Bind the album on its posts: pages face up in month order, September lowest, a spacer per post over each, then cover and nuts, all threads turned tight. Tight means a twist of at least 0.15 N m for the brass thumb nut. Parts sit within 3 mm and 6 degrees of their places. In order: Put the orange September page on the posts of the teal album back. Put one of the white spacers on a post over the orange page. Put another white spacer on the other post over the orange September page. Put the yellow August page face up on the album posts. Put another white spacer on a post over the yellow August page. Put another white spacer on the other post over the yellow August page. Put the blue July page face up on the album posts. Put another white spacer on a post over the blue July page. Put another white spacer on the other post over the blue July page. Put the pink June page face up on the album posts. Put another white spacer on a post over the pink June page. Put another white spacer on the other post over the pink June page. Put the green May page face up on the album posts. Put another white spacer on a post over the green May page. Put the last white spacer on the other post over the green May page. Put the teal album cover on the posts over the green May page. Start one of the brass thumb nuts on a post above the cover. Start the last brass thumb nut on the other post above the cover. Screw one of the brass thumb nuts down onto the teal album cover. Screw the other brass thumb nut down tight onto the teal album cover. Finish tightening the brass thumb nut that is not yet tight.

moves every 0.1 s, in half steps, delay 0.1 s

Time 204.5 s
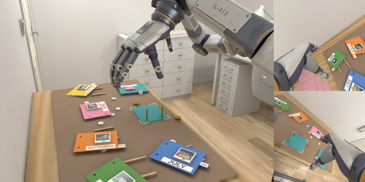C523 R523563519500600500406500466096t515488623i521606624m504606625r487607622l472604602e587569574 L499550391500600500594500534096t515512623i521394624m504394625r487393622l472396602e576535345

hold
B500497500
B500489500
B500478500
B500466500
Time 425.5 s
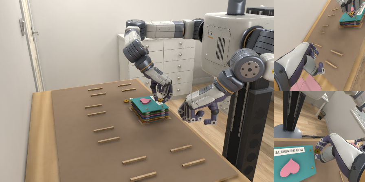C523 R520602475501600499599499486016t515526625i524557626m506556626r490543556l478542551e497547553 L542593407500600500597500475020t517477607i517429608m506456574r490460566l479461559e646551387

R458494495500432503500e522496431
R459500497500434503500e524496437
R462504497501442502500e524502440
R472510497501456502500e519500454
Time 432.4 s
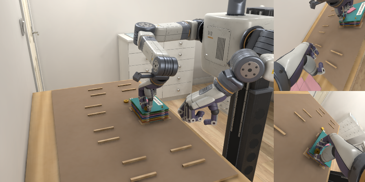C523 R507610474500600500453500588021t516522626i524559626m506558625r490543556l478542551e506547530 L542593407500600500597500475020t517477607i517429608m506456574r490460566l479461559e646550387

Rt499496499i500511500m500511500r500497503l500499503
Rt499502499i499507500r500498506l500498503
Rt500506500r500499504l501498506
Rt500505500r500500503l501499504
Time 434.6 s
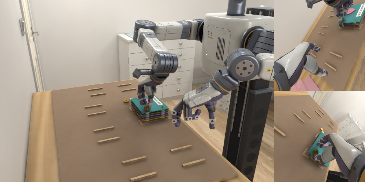C523 R506602475500600500451500587032t515524624i524571626m506572625r490540566l479539559e507541531 L538594416500600500597500476077t515499624i523408625m506406626r490460566l479461559e641549386

R492442537500478500500e485442545 L448506598t500487500i500512500m500512500
R483464565500462500500e474442577 L446506602500498500500t500487500i500512500m500512500
R474484590500448500500e467452606 L446508605t500488500i500512500m500512500e388456495
R471492605500438500500e467464629 L446506605500498500500t500501500i501500500m500501500e380456504
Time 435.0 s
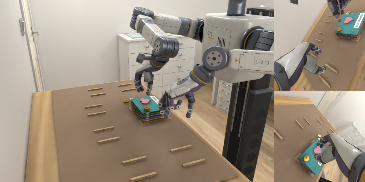C523 R503595490500600500428500569034t515523624i524571626m506572625r490540566l479539559e502529546 L526595437500600500597500477046t515484624i523424625m506422626r490460566l479461559e620541383

R472496609500436500500e474474644 L446504602t500496499i500502499m500502499r500500499l500500499e376460515
R472496609502434499500e484480656 L447506604500498500500t500497500i500504500m500505500r499500500l500500501e371468524
R474496608502434499500e499488665 L446506602500496500500t500496500i500505500m500505500e371474534
R474496608500434500500e516496680 L444506603t500496500i500503500m500504500r500500501l500500501e373480546
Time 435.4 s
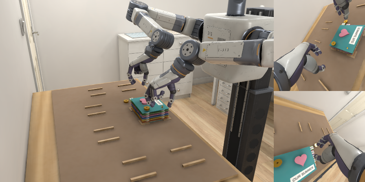C523 R497595513500600500404500527034t515523624i524571626m506572625r490540566l479539559e498525578 L515597459501600500598499479041t515482624i524426625m506426625r490460566l479461560e593533388

R475498610500436500500e537510688 L446508602501498502500t500496500i500501500r501500500l500500499e380486555
R473496611500434500500e562524699 L447506604501498502500t500498500l500500499
R473496611500434500500e588540696 L449506602t500498500i500502500m500502500r500500499
R474496608500434500500 L447506601498498501500t500501500i500501500m500501500r499500500
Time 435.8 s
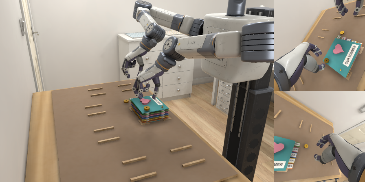C523 R492594533500600500401500485034t515523624i524571626m506572625r490540566l479539559e511530619 L505598478500600500598500480037t515479624i524427625m506427625r491460566l478461559e569530401

R474498605500436500500 L448508598
R474498602500438500500 L450506594501498502500t500501500i500499500
R473498598500442500500 L452506590e431504583
R474496595501444502500 L451506593500498500500
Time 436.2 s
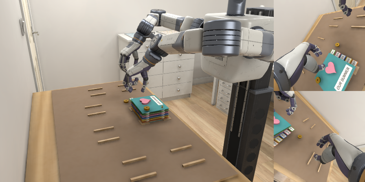C523 R486593557501600500420500440034t515523624i524571626m506572625r490540566l479539559e536544646 L493600501500600500598500481037t515480624i524427625m506428625r490460566l478461559e551532418

R477496590501446502500 L451506593500498500500
R482498573500454503500 L456514586
R487498551498466501500 L462526571501498502500e462520574
R493498526500482500500 L475546546e474524551
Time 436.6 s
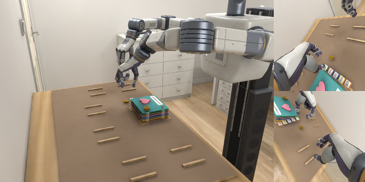C523 R482593571500600499441499419034t515523624i524571626m506572625r490540566l479539559e549551653 L484604518501600500598499483037t515480624i524427625m506428625r490460566l478461559e541535436

L488562520
L495560504
L500544500
L500524500
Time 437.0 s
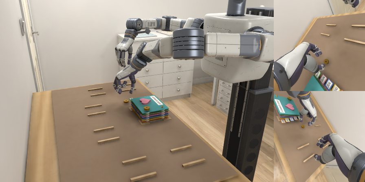C523 R482593571500600499441499419034t515523624i524571626m506572625r490540566l479539559e549551653 L483614519500600500598500483037t515480624i524427625m506428625r490460566l478461559e538542440

hold
hold
hold
hold
L502516499
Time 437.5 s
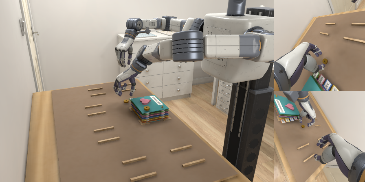C523 R482593571500600499441499419034t515523624i524571626m506572625r490540566l479539559e549551653 L483615519500600500598500483037t515480624i524427625m506428625r490460566l478461559e538542440

L503532498497500500500
L504540499
L500534500
L500526500e498512504
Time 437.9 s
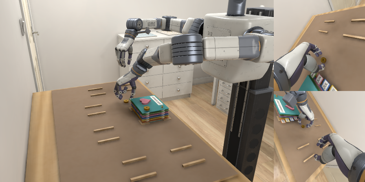C523 R482593571500600499441499419034t515523624i524571626m506572625r490540566l479539559e549551653 L484621519500600499598500483037t515480624i524427625m506428625r490460566l478461559e538547441

L500516500e500504500
L500508500e500504500
Le500504500
hold
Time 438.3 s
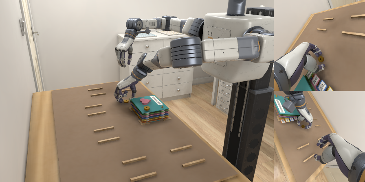C523 R482593571500600499441499419034t515523624i524571626m506572625r490540566l479539559e549551653 L484624519500600499598500483037t515480624i524427625m506428625r490460566l478461559e537548442

Lt500495500i500504500m500505500
hold
Li500505500m500505500
Lt500495500i500505500m500505500
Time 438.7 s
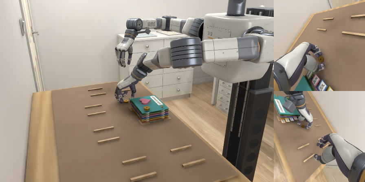C523 R482593571500600499441499419034t515523624i524571626m506572625r490540566l479539559e549551653 L484624519500600499598500483030t515477624i524430625m506432625r490460566l478461559e537548441

Li500505500m500505500
Lt500495500i500505500m500505500
Lt500494500i500505500m500505500
Lt500493500i500505500m500505500
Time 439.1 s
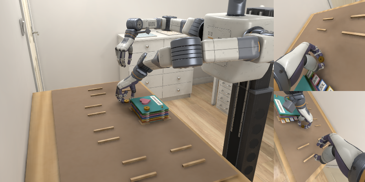C523 R482593571500600499441499419034t515523624i524571626m506572625r490540566l479539559e549551653 L484624519500600499598499483023t515475625i524437625m506438625r490460566l478461559e537548441

Lt500492499i500505500m500505500
Lt500491499i500505500m500505500
Lt500494498i500501499m500501499
Lt501489497i499502498m500502498r500500499
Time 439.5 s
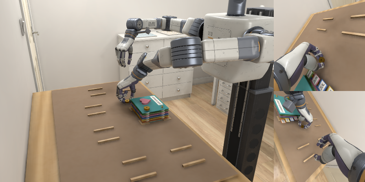C523 R482593571500600499441499419034t515523624i524571626m506572625r490540566l479539559e549551653 L484624519501600499598499483018t515474625i524440626m506442626r490460566l478461559e537548441

Lt501485496i499504498m500504497r500500497l501500497
Lt501484496i499506498
Lm499505498r500500497
Lr500500497l501499498
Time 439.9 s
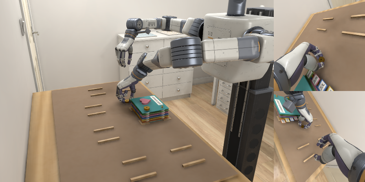C523 R482593571500600499441499419034t515523624i524571626m506572625r490540566l479539559e549551653 L484624519500600499598499483016t515472625i524439625m506442625r490460561l479460555e537548441

Ll501499498
Lm500505498r500500497l500500498
Lr500499497l500500498
L499500498
L499490498r500499498l500499498
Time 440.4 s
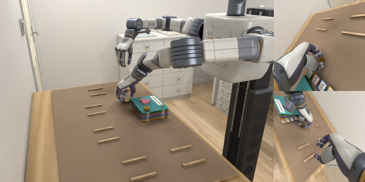C523 R482593571500600499441499419034t515523624i524571626m506572625r490540566l479539559e549551653 L484624519500600499598499483016t515471625i524439625m506442625r490459558l479460553e537548441

L500476500
L500456500501498502500
L505442496501494502500t501487497r500499499l500499499e505460493
L516432485500484500500t501490498i499505499m500504499e508450491
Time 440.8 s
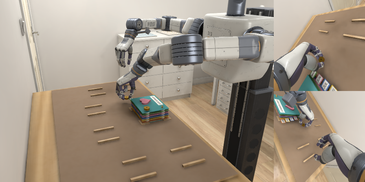C523 R482593571500600499441499419034t515523624i524571626m506572625r490540566l479539559e549551653 L484616518500600500599500485016t515471625i524439625m506442625r490459557l478459552e538543440

L529428472500472500500r500499499e513448482
L543444458500458500500m500504498r500499499e516460475
L556466445500446500500t501488497i499507498m500505497e514470479
L561484438499440498500t502487497m500506497r500499499e510482484
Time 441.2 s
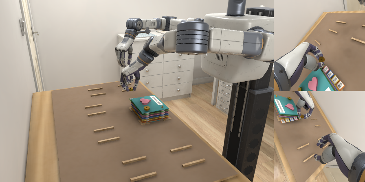C523 R482593571500600499441499419034t515523624i524571626m506572625r490540566l479539559e549551653 L494604508499600500598501519016t515471625i524439625m506441625r490458556l478458551e541534436

L562492437499438498500e509488485
L562494437499438498500i498507498e509490485
L566494435500436500500e509494485
L564496436500436500500e509496483
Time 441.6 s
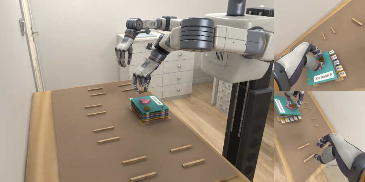C523 R482593571500600499441499419034t515523624i524571626m506572625r490540566l479539559e549551653 L508602495499600500580501559016t515471625i524439626m507442625r490457556l478458551e543532432

L564496436499436498500
L562498437500438497500e511500481
L559502443500442497500e513480484
L550510450499452498500e511480491
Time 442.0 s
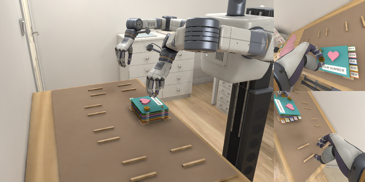C523 R482593571500600499441499419034t515523624i524571626m506572625r490540566l479539559e549551653 L520602483499600501548500588016t515471625i524439626m507442625r490457556l478458551e546530428

L537516463499464498500e507484497
L519524482499480498500e499492506
L506526495t500490498i499506498m499504499e494496512
L500518500e496498508
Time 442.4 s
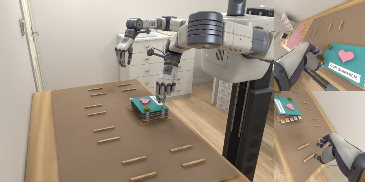C523 R482593571500600499441499419034t515523624i524571626m506572625r490540566l479539559e549551653 L524606479500600500537500593016t515471625i524439626m506442625r490457556l478458551e546528428

Le500498503
Lt501490497
hold
hold
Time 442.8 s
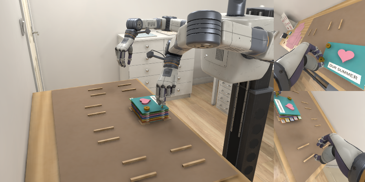C523 R482593571500600499441499419034t515523624i524571626m506572625r490540566l479539559e549551653 L524607479500600500537500593016t515472625i524439625m506442625r490457556l478458551e546528428

hold
L500506500
L502510499
L502512499
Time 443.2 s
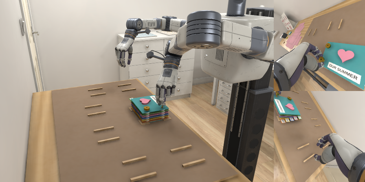C523 R482593571500600499441499419034t515523624i524571626m506572625r490540566l479539559e549551653 L524608479500600500537500593016t515472625i524439625m506442625r490457556l478458551e546528428

L500512500
L500512500
L500512500
hold
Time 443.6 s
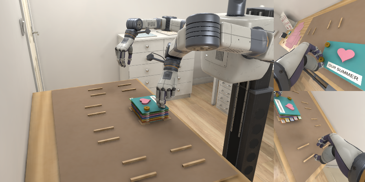C523 R482593571500600499441499419034t515523624i524571626m506572625r490540566l479539559e549551653 L524610479500600500537500593016t515472625i524439625m506442625r490457556l478458551e545530429

hold
Lt501489498m500504498
Lt501488497i499506498m500505498
L500502500500504500500
L498502501500526500500t501487497i499507498
L498502501502552499500
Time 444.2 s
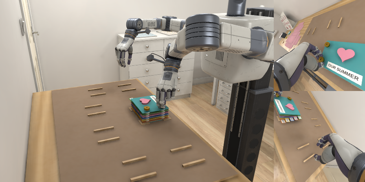C523 R482593571500600499441499419034t515523624i524571626m506572625r490540566l479539559e549551653 L524611479500600500540500592016t515471625i524439625m506442625r490457556l478458551e546530428

L497502500502578499500e532476459
L497502500500598500500t502487497
L498502501500612500500e564476426
L497502502501614502500
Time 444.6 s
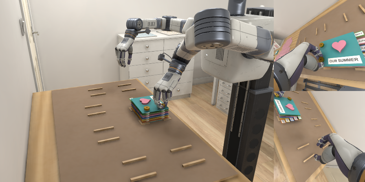C523 R482593571500600499441499419034t515523624i524571626m506572625r490540566l479539559e549551653 L523611479501600500589499545016t515472625i524439625m506442625r490457556l478458551e555525416

L497502502501616502500e586486419
L500502503500612500500
L500502503500610500500e567470459
L501502504502604499500
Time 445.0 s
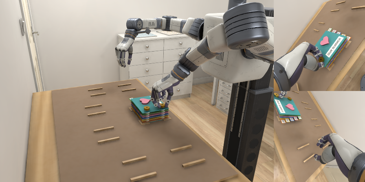C523 R482593571500600499441499419034t515523624i524571626m506572625r490540566l479539559e549551653 L523611479501600499594499466016t515472625i524439625m506442625r490457556l478458551e571520403

L500502503503578500500
L500500503503542500500
L501502502502522499500e494466525
L501502502500518500500
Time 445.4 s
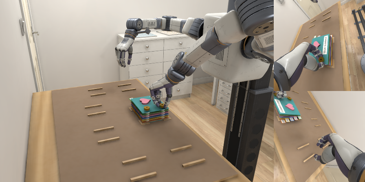C523 R482593571500600499441499419034t515523624i524571626m506572625r490540566l479539559e549551653 L523611480500600500573500432016t515472625i524439625m506442625r490457556l478458551e573510408

L501502502500516500500
L501502502500516500500
L500502500500516500500e493476526
L499502498500516500500e498496507
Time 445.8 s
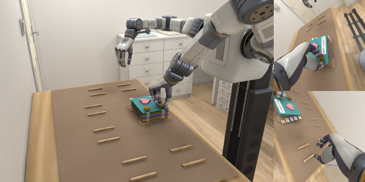C523 R482593571500600499441500419034t515523624i524571626m506572625r490540566l479539559e549551653 L523611480500600500566500425016t515472625i524439625m506442625r490457556l478458551e571504413

L500502500500516500500e502516486
L500502503500518500500
L501502502502518499500
L500502500502518499500e514570448
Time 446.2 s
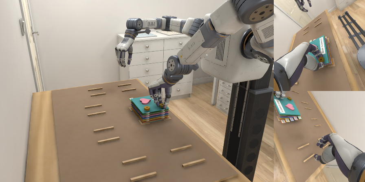C523 R482593571500600499441499419034t515523624i524571626m506572625r490540566l479539559e549551653 L523611480500600500556500417016t515472625i524440625m506443625r490457556l478458551e573511407

L500502500500516500500
L501502502499528498500e509580457
L501502502499550498500e507620451
L500502500502568499500t500486496e500630462
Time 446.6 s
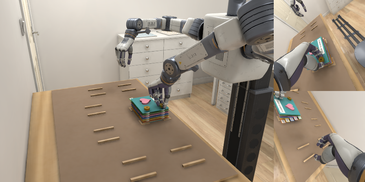C523 R482593571500600499441499419034t515523624i524571626m506572625r490540566l479539559e549551653 L523611480500600499534499406016t515472625i524440625m506443625r490457556l478458551e574529398

L502502499502580499500e479612493
L503502500500596500500
L503502500500608500500
L503502500500614500500e424526558
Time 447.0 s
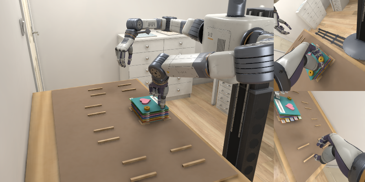C523 R482593571500600499441499419034t515523624i524571626m506572625r490540566l479539559e549552653 L523611480499600500478500402016t515471625i524439626m506442625r490457556l478458551e567547400

L503502500499614498500
L503502500499614498500e428508570
L503502500499614498500t500489497e433496574
Re500502500 L503500498500614500500t501487497i499508497e442480575
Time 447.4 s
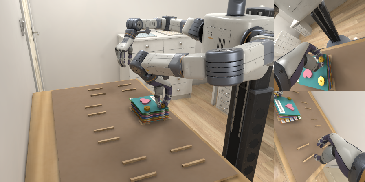C523 R482593571500600499441500419034t515523624i524571626m506572625r490540566l479539559e549550653 L524611480500600501409500458016t514471625i524439625m506442625r490457556l478458551e552548414

L503500498498616501500
L500500497498614501500e460486562
L500500497498612501500
L500500497498606501500e478472543
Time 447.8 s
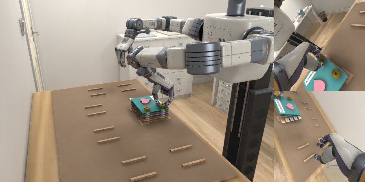C523 R482593571500600499441499419034t515523624i524571626m506572625r490540566l479539559e549551653 L524611480500600501404500529016t514471625i524439625m506442625r490457556l478458551e544545427

L499500498497590500500e484454538
L499500498497568500500e491458527
L499500498500544500500
L499500498500520500500
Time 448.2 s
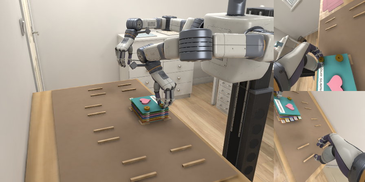C523 R482593571500600499441499419034t515523624i524571626m506572625r490540566l479539559e549551653 L524611479500600500439500579016t514472625i524440625m506442625r490457556l478458551e542538432

hold
hold
hold
Rt503501501i500503500
Rt525512499i501519500m500511503r500500502l500499501
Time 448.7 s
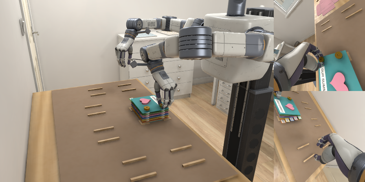C523 R482593571500600499441499419034t515523624i524572626m506572625r490540566l479539559e549551653 L524611479500600500441500581016t514472625i524440625m506442625r490457556l478458551e542538432

Rt546533488i502541494m500533503r499506531l500498511
Rt548551471i503558479m499565489r495545554l493517538
Rt524561458i501547476m498565477r494591537l484558540
Rt495553460i501529479m498544476r496593502l481579515
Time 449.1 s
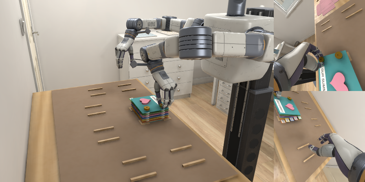C523 R482593571500600499441499419045t571572598i526630609m505634618r488584621l473557599e549551653 L524611479500600500441500581016t514472625i524440625m506442625r490457556l478458551e542538432

Rt485532475i500512489m499518485r494559478l485562490
Rt490510493i499500500m500500499r499513492l496526487
Rt498494506i494479517m499480514r499495504l499508493
Rt496479513i491447529m499434519r501460518l502487508
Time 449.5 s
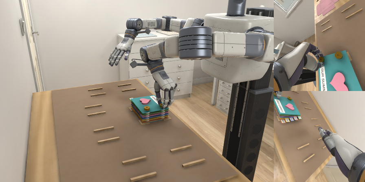C523 R482593571500600499441499419026t558602575i526639602m504648607r483638605l459617591e549551653 L524611479500600500441500581016t514472625i524440625m506442625r490457556l478458551e542538432

Rt485466513i492422522m501404488r505418499l510444510
Rt472457503i497433508m503420454r506415463l517424484
Rt471463494i500462498m504461452r505446449l514442462 Lt502487497
Rt480476493r502484465l511477464
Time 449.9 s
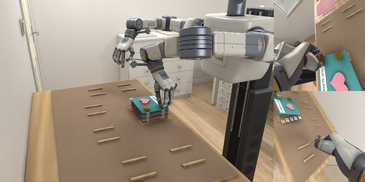C523 R482593571500600499441499419000t533557586i517556627m506544581r489542581l475542579e549551653 L524611479500600500441500581016t514472625i524440625m506442625r490457556l478458551e542538432

Rt490490496i500495499
Rt496495498i500495499r500500494l501499494
R501502489499496498500t497497499l500500496 Lt501493499i499504499m500503499
R509508467496488498500i500498499l500501497 Lt500499500i500501500m500501500
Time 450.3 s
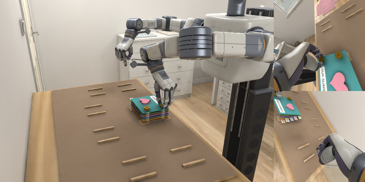C523 R482593571500600499442499419000t522546581i517551625m506543575r490540568l478538562e549551653 L524611479500600500441500581016t515472625i524440625m506442625r490457556l478458551e542538432

R517514441490478497500i500498499 Lt500502500i500498500m500498500
R525516419482468497500 Lt500504500i500496500m500496500
R528518406479464496500i500502501 Lt500506499i500492499m500489499r500501502l500501501
R528520398478462497500i500502501e440474466 Lt500504499i500494500r500501504l501502503
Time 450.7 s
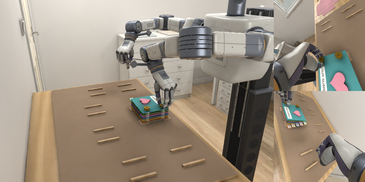C523 R487596554504599489460491409000t521544581i517546624m506543575r490540566l478539560e540547649 L524611479500600500441500581025t514476625i524435625m506437625r490458556l478458551e542538432

R528520398478462497500e433472458 Lt500500499m500494500l501503504
R530520397477462500500e430478451 Lr500501506l501501505
R530520397476462502500 L500502500500488500500
R530522397474464503500 L500500500500464500500r500500503l500500503
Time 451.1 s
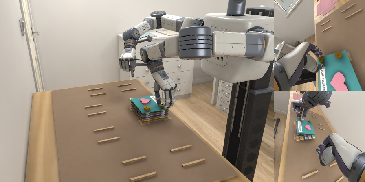C523 R494600532509596475487477404000t521544581i518548625m506543575r490540566l478539560e526543639 L524611479500600500439500579030t515476624i524431625m506431625r490459563l479461557e542539432

R528522398475464504500 L497500500500436500500t500499500r500500502e506508485
R528522398474464506500 L497502500501412502500r500500502l500500502
R530520399474466506500 L499502498500396500500e517516463
R529520405475468507500 L499502498502390499500r500501501
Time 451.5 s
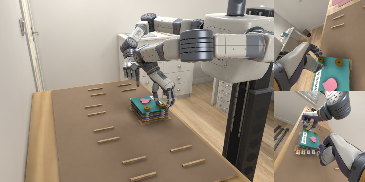C523 R499604513514592463509461408000t521544581i518548625m506543575r490540566l478539560e512551625 L524611479500600500409500541029t515475624i524431625m506431625r490459565l478461559e544542427

R525520416478472507500 L499500498502386499500r500501501e535508441
R518524437482480507500e477568449 L500500500501386502500
R510522461488488504500e492558471 L500498500500388500500
R506518485e500538487 L501500502500388500500
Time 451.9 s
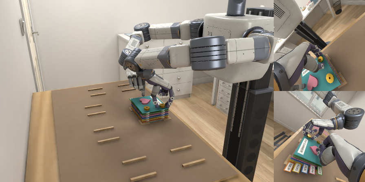C523 R504609496517586453528450418000t521544581i518548625m506543575r490540566l478539560e506564614 L524611479500600500413500451029t515475624i524431625m506431625r490460566l478461559e553543414

R502510496498498501500e502520496 L502500499501386502500
R500508500e503512500 L502500499501386502500
R501510502e502506503 L502500499501388502500
L503500500501390502500
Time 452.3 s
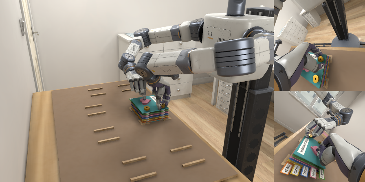C523 R504610495517586452529449419000t521544581i517548625m506543575r490540566l478539560e507567614 L524611479501600500467500406029t515475624i524431625m506431625r490460566l478461559e567539400

L501500502501402502500
L501500502501426502500e532442492
L501498502500448500500
Ri500499499 L500500500500456500500
